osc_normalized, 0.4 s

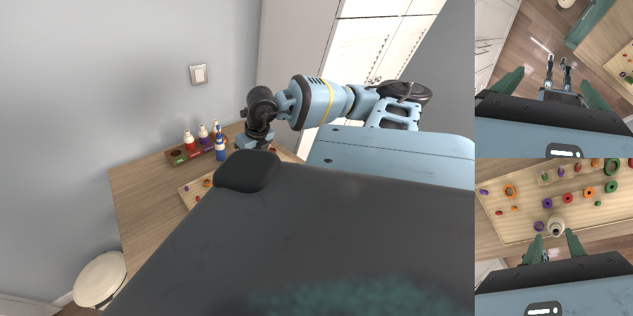R 255 -445 1044, 12 -5 -99, -41 -91 0, 44. L 341 132 1274, 0 0 -100, 0 -100 0, 110. Base. Head -60 42. Camera 90 -73 1422, 37 -64 -67, -87 -50 0

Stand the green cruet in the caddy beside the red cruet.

[-0.009, -0.015, -0.109, 0.000, 0.000, 0.000, 0.20, 0.000, 0.000, 0.000, 0.000, 0.000, 0.000, -1.00, 0.000, 0.000, 0.000, 0.000, 0.000]
